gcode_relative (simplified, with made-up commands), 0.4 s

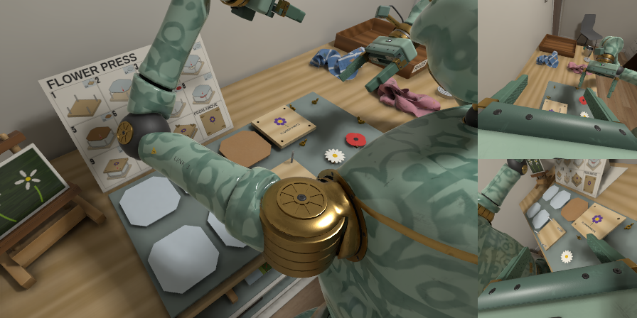R 469 -76 212, -14 82 -55, 94 -6 -33, 110. L 564 105 373, 42 -77 -48, -90 -44 -9, 110. Base. Camera -49 359 595, 67 -17 -73, -28 -96 -3

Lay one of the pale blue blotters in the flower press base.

T1 G91 G1 X7.3 Y45.3 Z-26.7 A-5.2 B-3.2 C1.5 S110.0
T2 G91 G1 X-6.3 Y-5.8 Z-83.8 A6.1 B-0.1 C-9.0 S110.0
